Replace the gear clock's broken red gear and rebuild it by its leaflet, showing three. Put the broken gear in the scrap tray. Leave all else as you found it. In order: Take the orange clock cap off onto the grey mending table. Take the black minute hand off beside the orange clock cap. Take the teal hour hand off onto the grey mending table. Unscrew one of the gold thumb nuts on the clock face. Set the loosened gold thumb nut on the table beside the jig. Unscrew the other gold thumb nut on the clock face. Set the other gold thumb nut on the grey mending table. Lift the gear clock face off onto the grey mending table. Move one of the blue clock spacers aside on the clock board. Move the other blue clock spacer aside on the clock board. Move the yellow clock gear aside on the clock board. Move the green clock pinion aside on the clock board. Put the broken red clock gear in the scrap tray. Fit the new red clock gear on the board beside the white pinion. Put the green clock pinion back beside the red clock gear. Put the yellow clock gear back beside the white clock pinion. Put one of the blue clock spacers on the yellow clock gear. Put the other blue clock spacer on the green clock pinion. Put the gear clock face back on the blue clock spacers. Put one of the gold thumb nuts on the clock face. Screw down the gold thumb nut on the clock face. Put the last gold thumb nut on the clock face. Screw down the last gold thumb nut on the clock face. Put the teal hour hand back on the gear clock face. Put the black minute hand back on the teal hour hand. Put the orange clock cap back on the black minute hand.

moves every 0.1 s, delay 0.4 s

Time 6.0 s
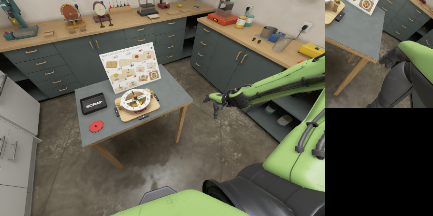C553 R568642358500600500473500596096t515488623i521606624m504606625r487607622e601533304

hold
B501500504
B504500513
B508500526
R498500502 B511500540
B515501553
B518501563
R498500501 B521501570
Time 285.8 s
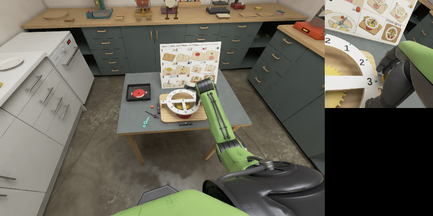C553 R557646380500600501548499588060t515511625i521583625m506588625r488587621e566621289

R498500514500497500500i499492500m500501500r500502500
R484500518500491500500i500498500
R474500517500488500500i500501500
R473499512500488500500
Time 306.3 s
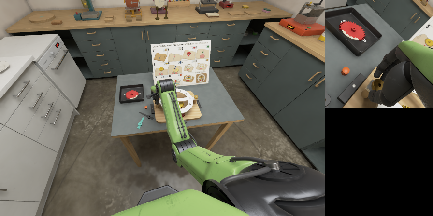C553 R491646378500600500463500593029t516525624i521568625m504569626r488564622e522623291

hold
hold
hold
R499500499
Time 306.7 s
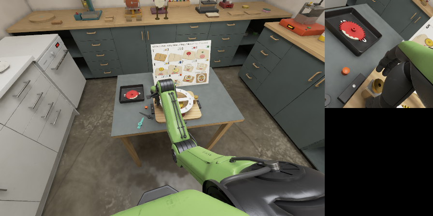C553 R491646378500600500463499593057t515511624i521583625m504583626r488583622e522623291

R496501495500498500500
R491502490500496500500
R487502486499494500500
R486501485499494500500
R494500484500496500500
R503500484
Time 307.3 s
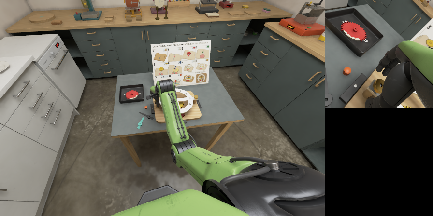C553 R490646377500600501462499592057t515511624i521583625m504583626r488583622e522624290

R511500492500503500500
R515500503500506500500
R519501508499507500500r499493500
R521501508499508500500r499491500
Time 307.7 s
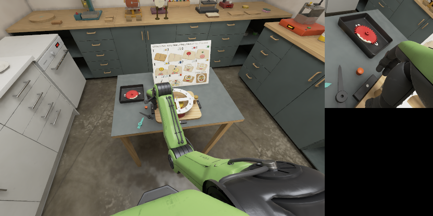C553 R486646370500600500456500590057t515511624i521583625m504583626r488583622e519625286

R524501506500508500500r499492499
R523501507500508500500m498492499r500498500
R514501511i498495500m499492499r500501500
R503500514i498491500m500497499r500502500
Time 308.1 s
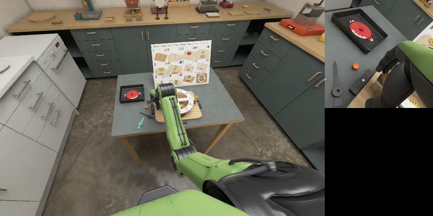C553 R491646371500600500462500592060t515511624i521583625m505588626r488586622e523626285

R487499507500496500500i499493500m500501500r500502500
R476500497500492500500i500499500
R472500489500490500500i500501500
R475499486500490500500
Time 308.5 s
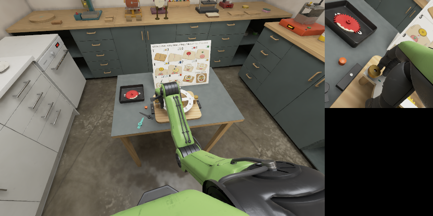C553 R497647375500600500469500595058t515511624i521585625m504581625r487582622e526626288

R487499484500493500500
R501500485500498500500i500501500
R511501493500503500500
R515500503500506500500
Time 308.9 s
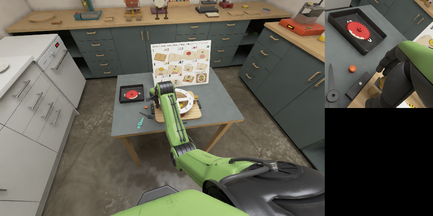C553 R488646373500600500459500591057t515511624i521582625m504583625r487583622e522625288

R519501507500507500500r499493500
R521501508500508500500r499491500
R524501507500508500500m499495500r500492500
R523500507499508500500m499492499r500498500
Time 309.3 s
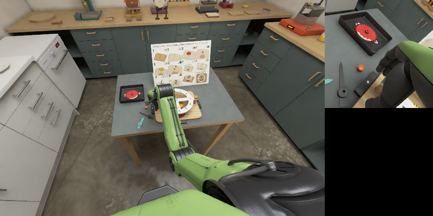C553 R488646370500600500457500590057t515511624i521583625m504583625r488590622e520626284

R514500510i499495500m500493499r500501500
R502500513i498491500m500498500r500502500
R487500507500497500500i499493500m500501500r500502500
R476500497500492500500i500499500
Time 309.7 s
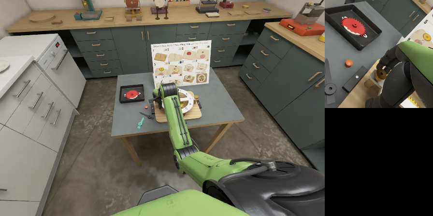C553 R495646373500600501466499594062t515511624i522589625m504585626r487581622e525627286

R472500490501489500500m500501500
R475499487501490500500
R487500484500494500500i500501500
R501500484
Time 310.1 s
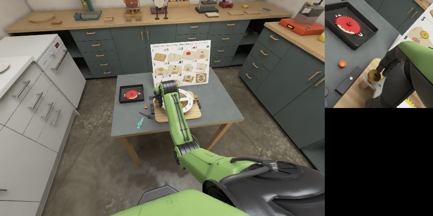C553 R494647376500600499466500594056t515511624i520581625m504582625r487583622e525625289

R511501492500503500500
R515500502500506500500
R519500508499507500500r500493500
R522500508499508500500r499491500
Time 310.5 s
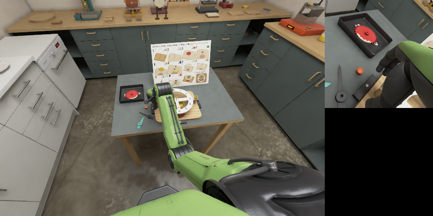C553 R486646370500600500455500590057t515511624i521582625m504583625r487584622e519625286

R524501507500508500500r500492500
R523501506500508500500m499492499r500498500
R514501510m500493499r500501500
R505500514i498491500m500498500r500502500
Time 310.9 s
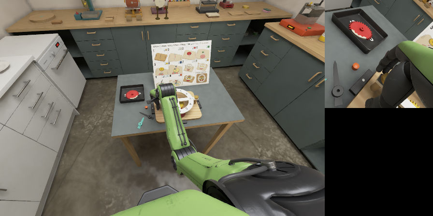C553 R492646371500600500462500592060t515511624i521582625m505588626r488586622e523626285

R499500512500501500500i499493500m500501500r500502500
Ri500498500
Ri500501500
hold
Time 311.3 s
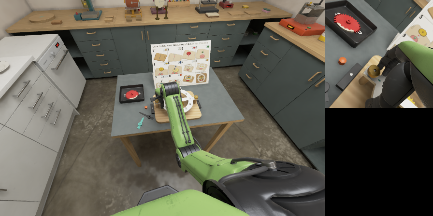C553 R497647375500600500469500595058t515511624i521585625m504582625r487582622e526626288

R498499499500499500500
R488500496500496500500
R477500492500492500500
R472500488500490500500
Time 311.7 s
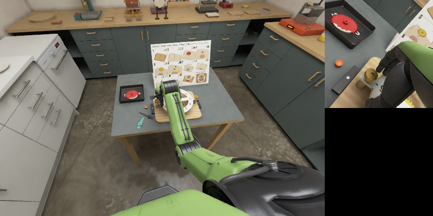C553 R497647377500600500470500595057t515511624i521582625m504583625r487583622e526625290

R475499486500490500500
R487499484500493500500
R500500484500498500500
R511501493500503500500
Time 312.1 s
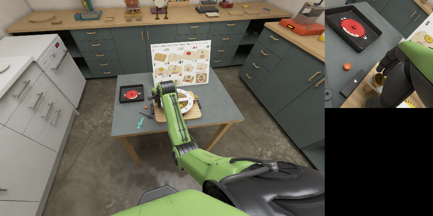C553 R491646375500600500463500593057t515511624i521582625m504583625r487583622e523625289

R515501503500506500500
R519501507499507500500r500493500
R521501507499508500500m500499501r499491500
R524501507499508500500r500492500
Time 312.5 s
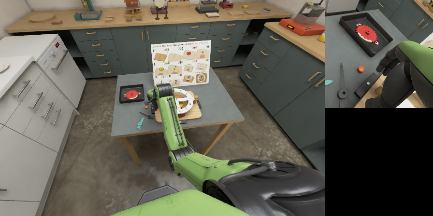C553 R487646369500600501456499590057t515511624i521582625m504583625r487588622e520626285

R523501507500508500500m498491500r500498500
R515501510m499492499r500501500
R503500513i499492501m500498500r500502500
R487499507500496500500i500494501m500501500r500502500
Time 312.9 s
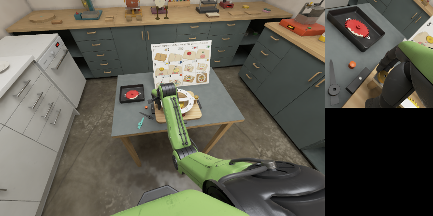C553 R493646372500600500464500593062t515511624i521585625m505590626r487583622e524626286

R476500498500492500500i500499500
R471500490500490500500
R475499486500490500500
R487499483500493500500i500501500
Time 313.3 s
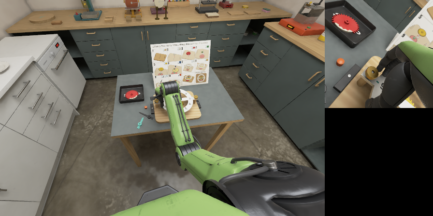C553 R496646376500600500469500595056t515511624i521583625m504581625r487582622e526626289

R501500484500498500500
R511501493500503500500
R515501503500506500500
R519501508499508500500r499493500
